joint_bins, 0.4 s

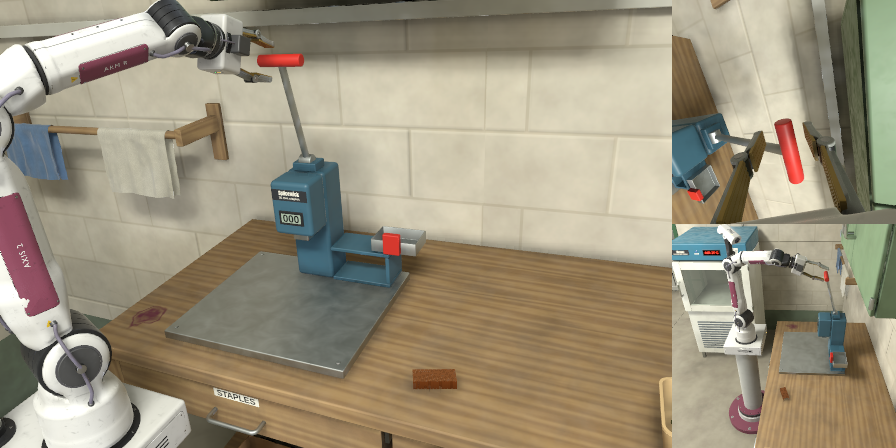R joints 23 -10 92 39 36 50, 554 -120 543, 94 -1 -34, 34 -2 94, 58. Camera -494 -783 699, 82 41 -40, 42 -91 -8

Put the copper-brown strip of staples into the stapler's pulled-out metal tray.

154 98 194 181 81 129 102
